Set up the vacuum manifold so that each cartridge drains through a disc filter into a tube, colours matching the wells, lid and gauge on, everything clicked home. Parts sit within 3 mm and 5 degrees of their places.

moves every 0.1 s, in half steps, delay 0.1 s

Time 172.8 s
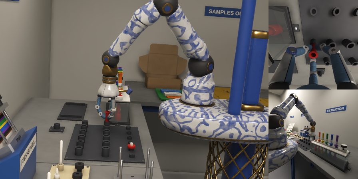C512 R479608631500600500455500411009t500488645i511507645m489506645e531486611

R500436500t500533474i462478460m539478460
R502428494
R512438470
R526458444e554478486
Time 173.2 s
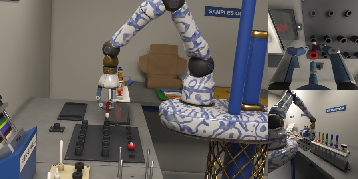C512 R480594629500600500455500411008t500489644i511507644m489507645e540479613

R536478420e554486475
R542494405e551492472
R544500399e548496473
R547502398e546498474
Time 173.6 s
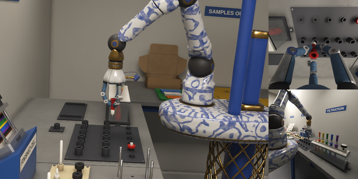C512 R488591612500600500455500411008t500489644i511507644m489507645e551477607

R547502398e542500472
R544502399e540502471
R544502399e538506471
R545504402e537510470
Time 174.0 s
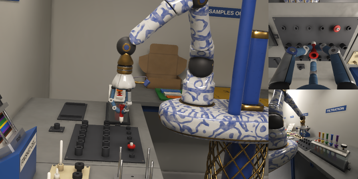C512 R498592591500600501455501411008t500489644i511507644m489507645e560478601

R543514407499500502500
R536524420
R522534448498500499500
R509536478
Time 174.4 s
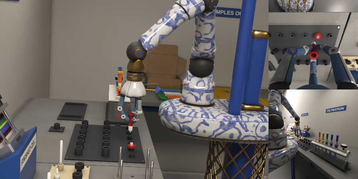C512 R507595572500600501455501411008t500489644i511507644m489507645e565482593

R502526496
R499514502
hold
R500502500
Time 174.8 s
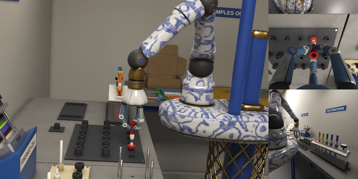C512 R507600571500600500455500411008t500489644i511507644m489507645e563484592

hold
hold
hold
R502500501499500502500
R502502501
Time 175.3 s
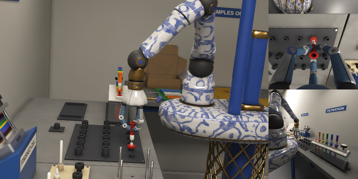C512 R507601571500600500455500411008t500489644i511507644m489507645e563483592

R502506501499500502500
R500510500
R500512500
R499512502
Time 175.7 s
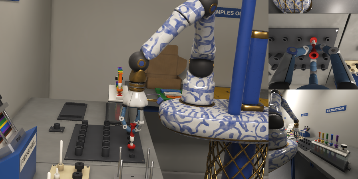C512 R507602571499600500455499411008t500489644i511507644m489507645e563484591

R499516502
R502520501
R502522501
R500522500t500531477i461477460m539477459e498514484
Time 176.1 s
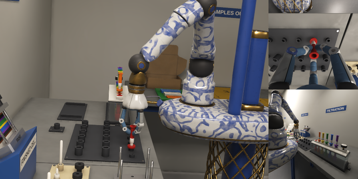C512 R507604571499600499455499411008t500490644i510507644m489507644e562485591

R500526500t500532475i462477460e496516483
R500530500
hold
Rm538477461
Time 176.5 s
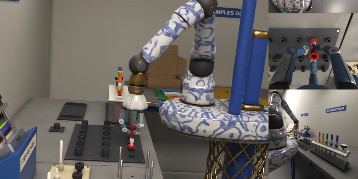C512 R507605571498600499455498411008t500490644i510507644m489507644e562485590

hold
hold
R500510500
R500490500
R500462500503502499500
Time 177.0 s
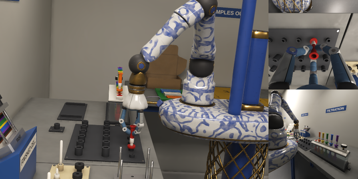C512 R507604571499600499455499411008t500490644i510507644m489507644e563485590

R500434506502504501500
R496428531500508500500
R489438558501512498500
R484452580501514498500e505468550
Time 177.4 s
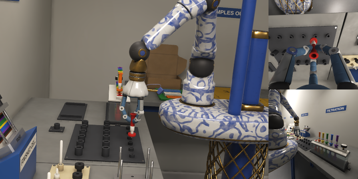C512 R506590577499600500450499413008t500490644i510507644m489507644e566477599

R483460593500514500500e501470548
R483466597500516500500e498472551
R482468599501516498500
R482468599503516499500
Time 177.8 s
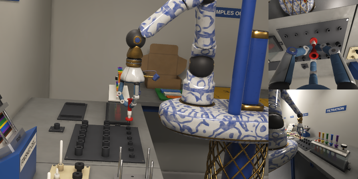C512 R502582597500600499441499420008t500490644i510507644m489507644e566471611

R482466601503516499500
R481466598503516499500
R481468598503516499500e497488542
R482468599502516501500e499490539
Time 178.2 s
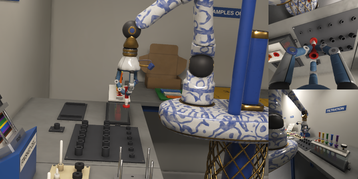C512 R498575618500600499432500427008t500490644i510507644m489507644e565467623

R482466601502516501500m539477459
R482466601502516501500
R480468600503516499500
R481468598503516499500
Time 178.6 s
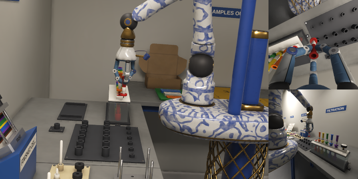C512 R494567642500600499422500437008t500490644i510507644m489507644e564465631

R481472596502516501500e478504500
R485484587502514501500e470508488
R487500573502512501500
R490518544
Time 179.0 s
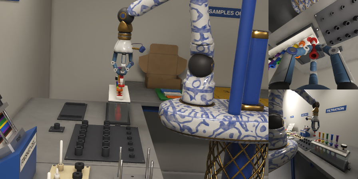C512 R491565658500600499417500444008t500490644i510507644m489507644e558467630

R496530520500504500500
R500524504
R498512499
R500506500
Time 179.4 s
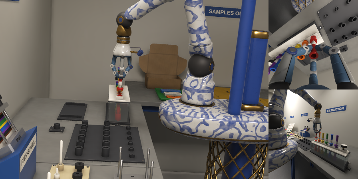C512 R490569661500600499416500446008t500490644i510507644m489507644e554468628

hold
hold
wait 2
R501502498501500503500
R501504498503500503500
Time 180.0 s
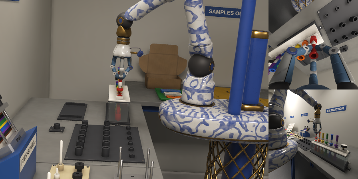C512 R490570661500600500416499446008t500490644i510507644m489507644e554468628

R503504499503500503500
R500506500
R500510500
R500512500
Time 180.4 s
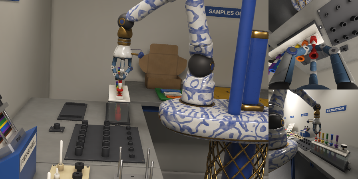C512 R490571660498600501416499446008t500490644i510507644m489507644e554468628

R502514501
R502516501
R500516500
R498522499
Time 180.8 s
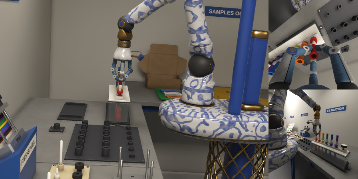C512 R491573660497600501416498446008t500490644i510507644m489507644e553469628

R500526500
R501526498
R501526498
hold
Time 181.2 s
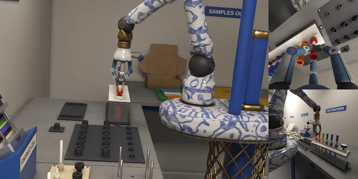C512 R491574661497600501416498446008t500490643i510508643m489507644e553469628

hold
R499508497t500517490i478486485m523486484
R499492497t500499500i499500500m501500500
R500492500i500501500m500501500e503500497
Rt500500499i500501499m500501499
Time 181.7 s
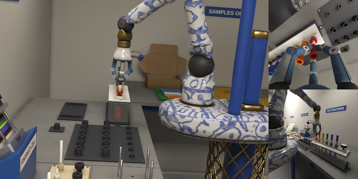C512 R490573660498600501416499446011t500487645i511508645m488507645e554469628

Rt500499499i500500499m500500499
Rt500499499i501500499m499500499
Rt500493501i506502501m495502501
Rt500492502i508503501m493503501
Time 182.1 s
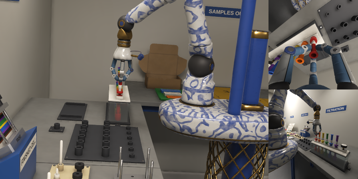C512 R491573660498600501416499446017t500485644i514509644m485509645e554469628

Rt500493502i506502502
Rm497502501
Rt500498501
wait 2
R500482500t500496500i503502500m497502500
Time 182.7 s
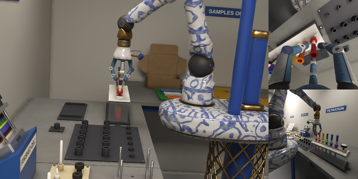C512 R491573660498600501416499446030t500477646i520511646m480512646e554469628

R500464500
R501460498
R499464491t500497500i503501500m498501500
R500470470t500493500i507504500m493504500
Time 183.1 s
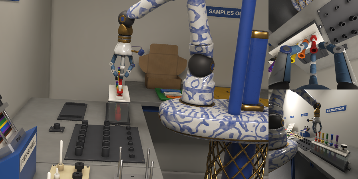C512 R491565660498600501416499446037t500473646i523513646m477513646e559466631

R502476444499500497500t500488500i511506500m489506500e527494503
R504476424t500486500i513508500m487507500e528496501
R504474413e531494504
R505472411i505503500e526496500
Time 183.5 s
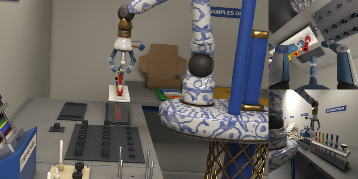C512 R491560647499600501416499446063t500460646i534520646m466519646e566465632

R504474417e520500489
R503482436498500499500
R502488460
R501494483
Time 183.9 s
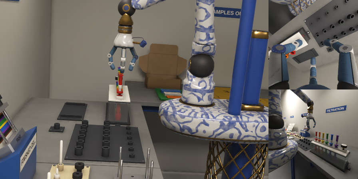C512 R492556632499600501416500446069t500457646i537521646m463521646e569465629

R500498494498500499500
hold
hold
hold
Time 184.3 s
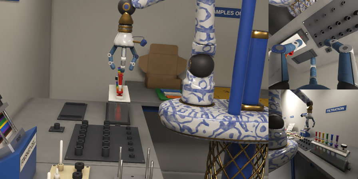C512 R492555630500600500416500446069t500457646i537521646m463521646e569465630

hold
hold
hold
hold
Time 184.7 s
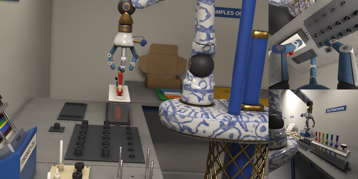C512 R492555630500600500416500446069t500457646i537521646m463521646e569465630

hold
hold
hold
hold
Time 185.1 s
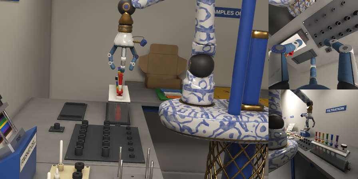C512 R492555630500600500416500446069t500457646i537521646m463521646e569465630

done
